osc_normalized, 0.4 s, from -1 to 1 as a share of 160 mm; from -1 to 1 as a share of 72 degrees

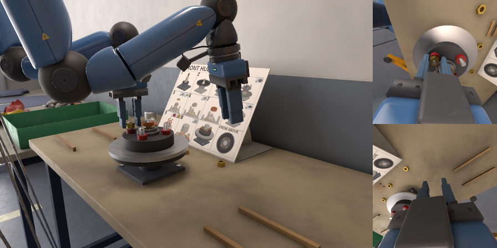R 462 -392 187, 14 -6 -99, -42 -91 0, 34. L 356 -121 139, 0 1 -100, 98 -20 0, 30. Base. Camera -22 -810 341, 62 74 -26, 76 -65 -2

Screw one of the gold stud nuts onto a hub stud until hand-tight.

[0.000, 0.000, 0.000, 0.000, 0.000, 0.000, 0.28, 0.004, 0.001, 0.001, -0.001, -0.003, 0.036, 1.00, 0.000, 0.000, 0.000]
